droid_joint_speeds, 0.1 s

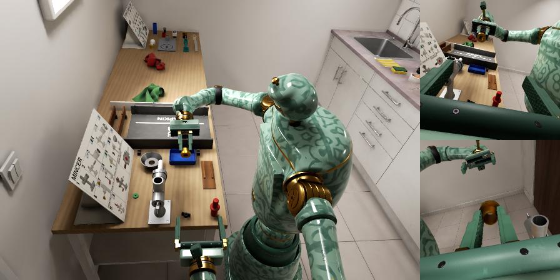R joints 77 46 -61 113 -67 52 -58, 447 -16 1114, -7 97 -25, 100 6 -4, 23. L joints 21 89 -22 109 -24 81 -124, 397 280 1103, 5 -100 0, -100 -5 -1, 110. Torso joints 287. Base. Camera 439 743 1811, -8 -76 -65, -100 3 8

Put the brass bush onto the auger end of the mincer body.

[-0.85, -0.57, 0.10, -0.31, 0.15, -0.47, -0.84, 1.00, 0.00, -0.01, 0.00, 0.01, 0.00, -0.01, 0.01, 0.00, 0.000, 0.000, 0.000, 0.00]
